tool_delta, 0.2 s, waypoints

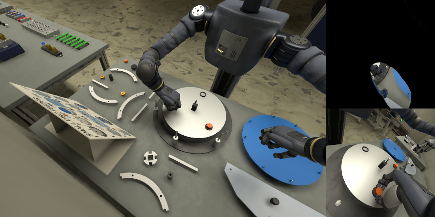R 43 561 438, 0 100 1, 96 0 -26, 17, tips 14 31 124, 24 63 125, 6 62 125, -10 43 56, -22 41 51. L 366 464 189, 0 100 0, 29 0 -96, 33, tips 14 -23 124, 23 -71 125, 6 -71 125, -10 -40 66, -21 -39 60. Base. Camera 641, 1 80 60, 100 -1 0

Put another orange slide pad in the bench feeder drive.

R500499503500499500503t500498500i500503500m500502500r500500500l501499501 L500500500500501500501t500500500i500500500m500499500r500500500l501499499 B500500499
